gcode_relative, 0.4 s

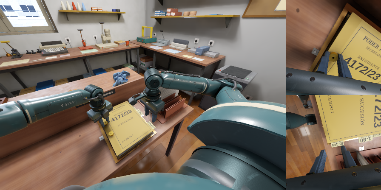R 336 -260 130, 0 0 -100, 100 5 0, 40. L 496 -69 52, 1 0 -100, 34 -94 0, 22. Base. Head -35 38. Camera 100 -49 511, 65 -45 -62, -57 -82 0

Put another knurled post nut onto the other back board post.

T2 G91 G1 X0.1 Y-0.3 Z-0.1 A0.1 B0.2 C-46.2 S0.0
